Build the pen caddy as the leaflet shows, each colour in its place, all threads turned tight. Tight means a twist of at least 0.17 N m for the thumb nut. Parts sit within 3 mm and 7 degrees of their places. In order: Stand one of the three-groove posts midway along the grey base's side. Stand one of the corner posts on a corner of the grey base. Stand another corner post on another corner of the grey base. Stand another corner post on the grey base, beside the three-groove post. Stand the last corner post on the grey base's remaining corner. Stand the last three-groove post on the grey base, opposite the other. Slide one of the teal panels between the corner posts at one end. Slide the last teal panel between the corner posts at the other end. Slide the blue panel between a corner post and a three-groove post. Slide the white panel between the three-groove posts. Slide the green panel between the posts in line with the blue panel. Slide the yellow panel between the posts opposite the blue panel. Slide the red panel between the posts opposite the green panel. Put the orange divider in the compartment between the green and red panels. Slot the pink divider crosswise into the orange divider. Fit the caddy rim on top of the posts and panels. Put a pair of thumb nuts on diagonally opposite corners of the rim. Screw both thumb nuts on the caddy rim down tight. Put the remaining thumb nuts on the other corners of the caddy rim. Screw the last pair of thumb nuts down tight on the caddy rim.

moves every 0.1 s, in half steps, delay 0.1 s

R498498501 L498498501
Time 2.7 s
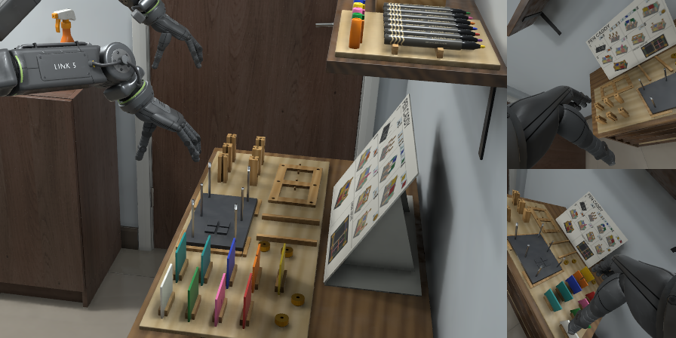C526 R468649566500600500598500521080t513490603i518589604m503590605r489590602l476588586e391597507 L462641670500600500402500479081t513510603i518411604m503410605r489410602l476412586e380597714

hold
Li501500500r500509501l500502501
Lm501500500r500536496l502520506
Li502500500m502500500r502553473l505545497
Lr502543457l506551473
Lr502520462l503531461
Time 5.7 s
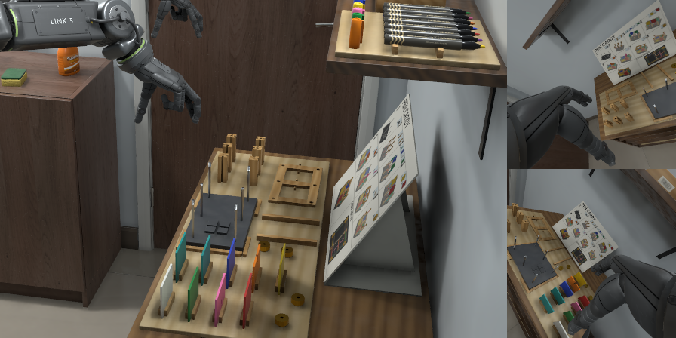C526 R468630566500600500598500521080t513489603i520589604m505590605r492534556l482533550e391579507 L462622670500600500402500479081t513511603i520411604m505410605r492466556l482467550e380579713

hold
hold
hold
hold
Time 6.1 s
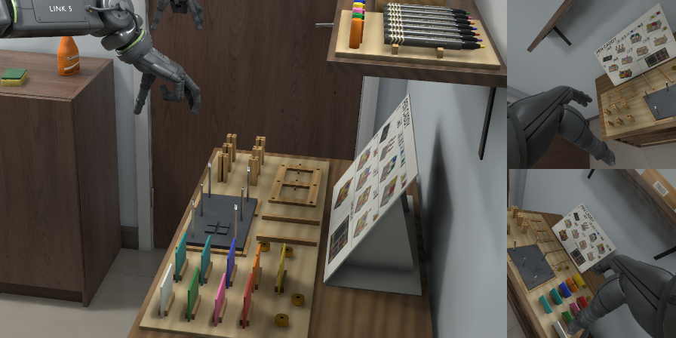C526 R467627566500600500598500521080t513489603i520589604m505590605r492534556l482533550e391575507 L462619670500600500402500479081t513511603i520411604m505410605r492466556l482467550e380575714

B502501497
R496496502 B510505487
B522511472
B534516458
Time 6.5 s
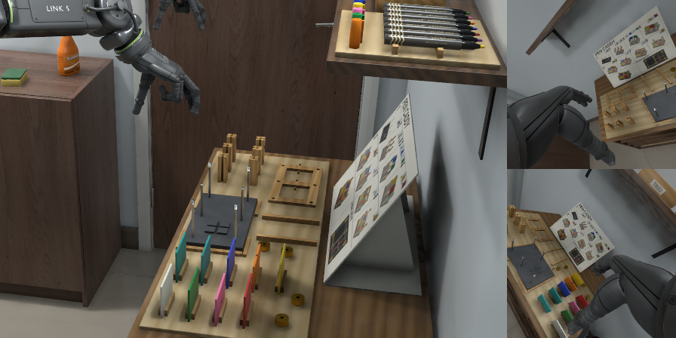C526 R467626563500600500598500518080t513489603i520589604m505590605r492534556l482533550e391575507 L465618667500600500402500482081t513511603i520411604m505410605r492466556l482467550e383575714

B543520447
B548522441
B549523439
B547522441
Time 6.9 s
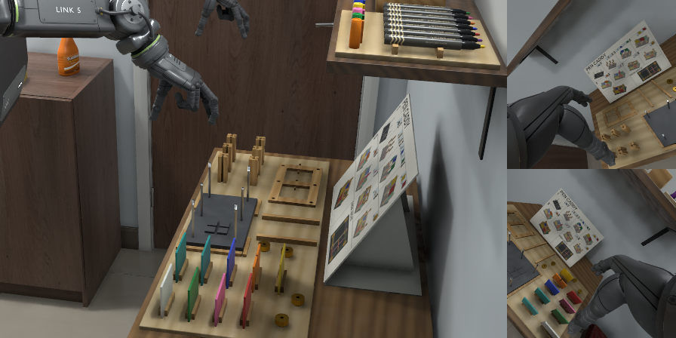C526 R477627555500600500600500502080t513489603i520589604m505590605r492534556l482533550e391575511 L492619658500600500400500498081t513511603i520411604m505410605r492466556l482467550e414575716

B541519448
B532515459
B521510473
B510504488
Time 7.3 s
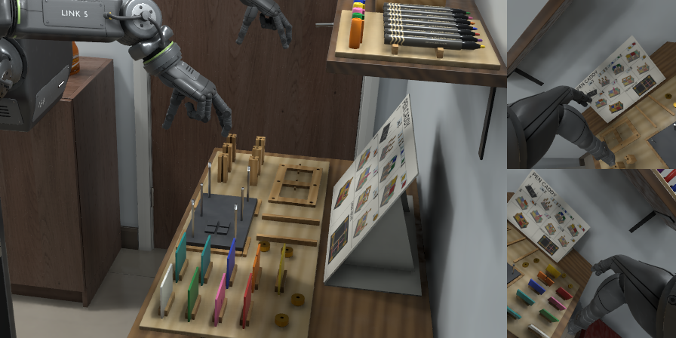C526 R482627546499600500599501488080t513489603i520589604m505590605r492534556l482533550e390575515 L512619645500600500401500512081t513511603i520411604m505410605r492466556l482467550e446574714

hold
hold
hold
hold
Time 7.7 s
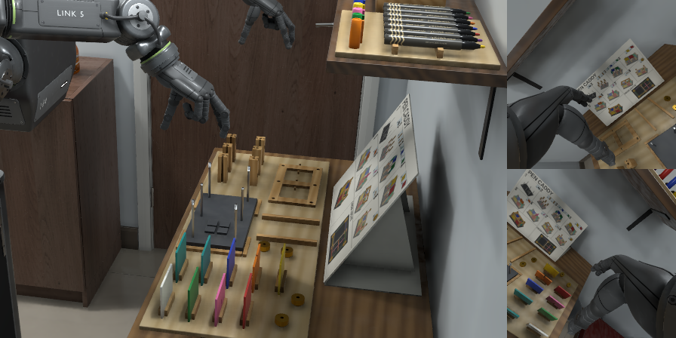C526 R481626544500600500599500487080t513489603i520589604m505590605r492534556l482533550e390575515 L512618644500600500401500514081t513511603i520411604m505410605r492466556l482467550e450574713

hold
hold
hold
hold
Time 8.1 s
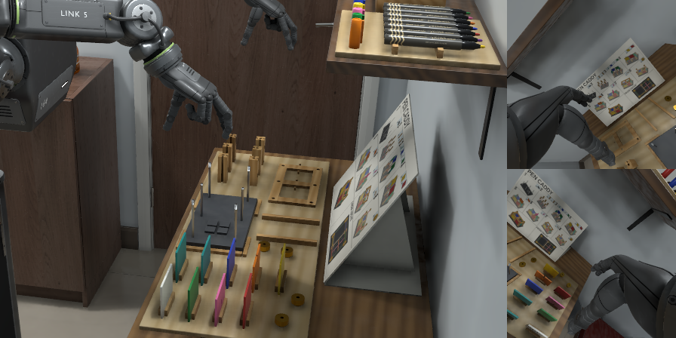C526 R483627544500600500599500487080t513489603i520589604m505590605r492534556l482533550e390575515 L513619644500600500401500513081t513511603i520411604m505410605r492466556l482467550e450575713

hold
hold
hold
hold
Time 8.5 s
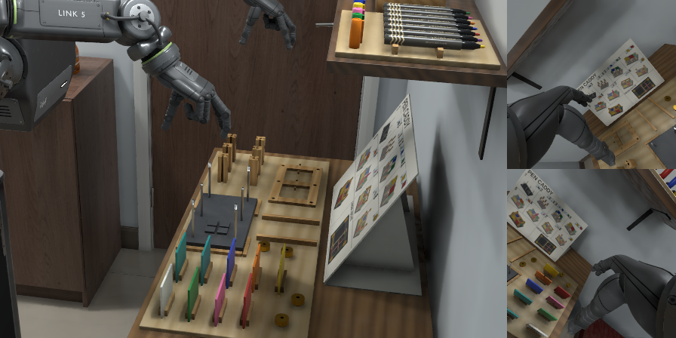C526 R482626544500600500599500487080t513489603i520589604m505590605r492534556l482533550e390575515 L513618644500600500401500514081t513511603i520411604m505410605r492466556l482467550e450574713

R497498497
R492498488499504498500
R487500471501510497500e484506494
R482502451501516497500e472510491
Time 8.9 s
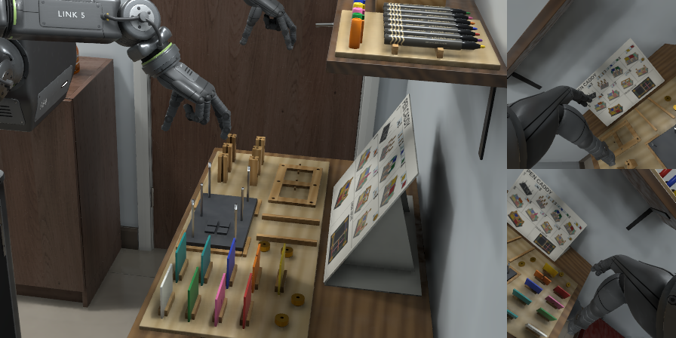C526 R482626543500600500599500486080t513489603i520589604m505590605r492534556l482533550e390575515 L513618644500600500401500514081t513511603i520411604m505410605r492466556l482467550e450574713

R476508432503520497500e460516485
R467512416504524494500e450526481
R460520406506528493500e444536477
R454532402508530494500e438548475
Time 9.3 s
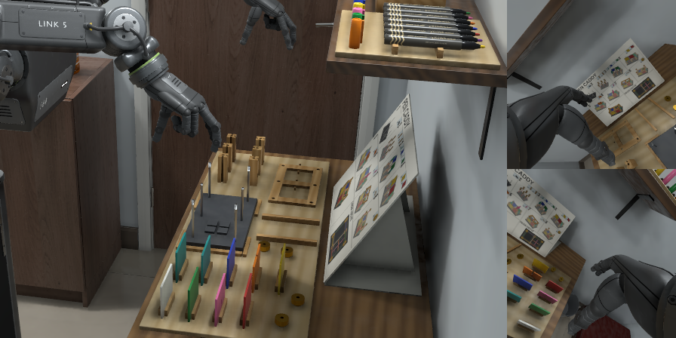C526 R478628532503600502597498474080t513489603i520589604m505590605r492534556l482533550e384578513 L513618644500600500401500514081t513511603i520411604m505410605r492466556l482467550e450574713

R451546406511532495500e440558474
R449562417514532498500e444570473
R454578433517528499500e452582471
R462592456519522498500e465594472
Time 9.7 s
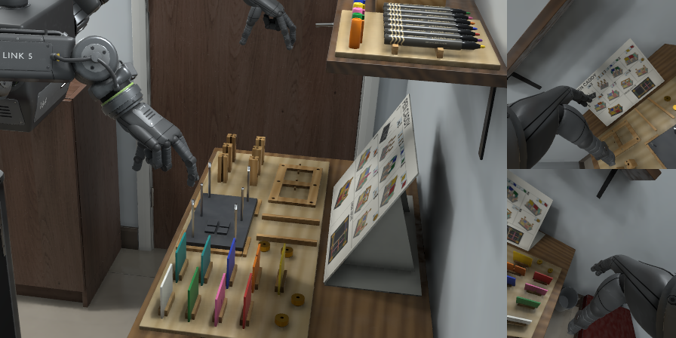C526 R471636517507599509591498458080t513489603i520589604m505590605r492534556l482533550e373587508 L513618644500600500401500514081t513511603i520411604m505410605r492466556l482467550e450575713

R476604480522516499500e481600473
R492610510522510501500e499606474
R507610541521502502500e522608477
R523602566516494502500e543602478
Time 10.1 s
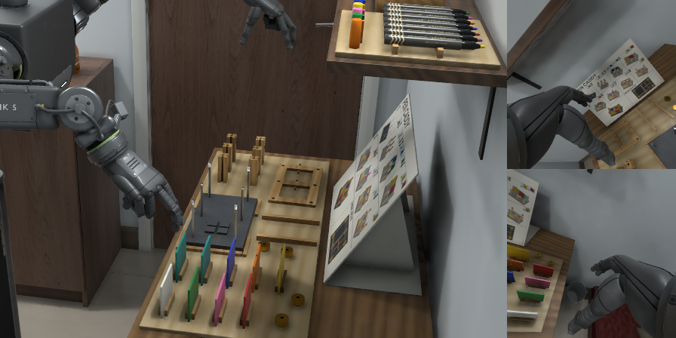C526 R467653513509597521586503450080t513489603i520589604m505590605r492534556l482533550e368603504 L513618644500600500401500514081t513511603i520411604m505410605r492466556l482467550e451574713

R533592588511486504500e560588486
R540580603506480504500e573574491
R542568608499476503500e582554496 Le501498497
R540554607495474502500e587536498
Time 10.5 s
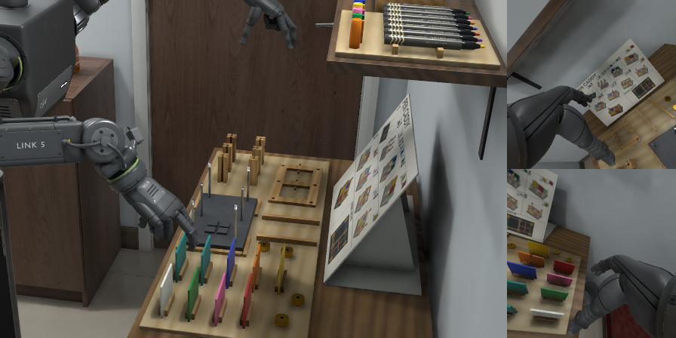C526 R473668527505596527590508457080t513489603i520589604m505590605r492534556l482533550e376618501 L513618644500600500401500513081t513511603i520411604m505410605r492466556l482467550e450575713

R538540604489472500500e591516503
R531530593483472501500e590496505
R527522578479474498500e583484509
R521516561476476500500e573472511 Le500502500
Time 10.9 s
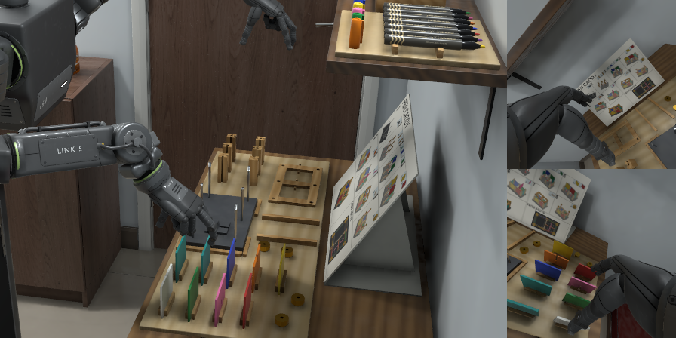C526 R479675543500598522595506470080t513489603i520589604m505590605r492534556l482533550e390622501 L513618644500600500401500513081t513511603i520411604m505410605r492466556l482467550e450574713

R514510546475478498500e563466513 Le500502500
R510506531477482497500e550464513
R506502519479486498500e541464512
R505500511482490499500e534468511
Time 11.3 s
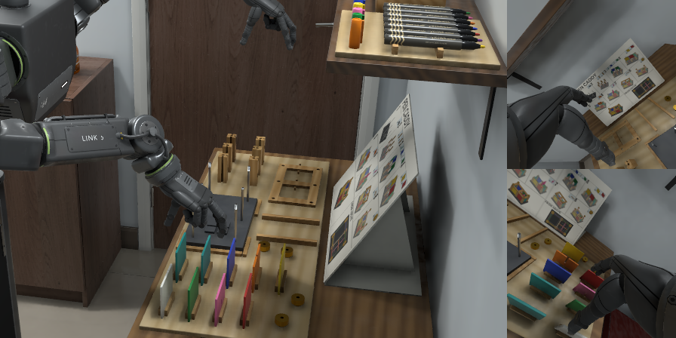C526 R482677550500600509598502481080t513489603i520589604m505590605r492534556l482533550e400617503 L513619644500600500401500514081t513511603i520411604m505410605r492466556l482467550e450574713

R502498505485492500500e523474507
R502498504488496499500
hold
hold
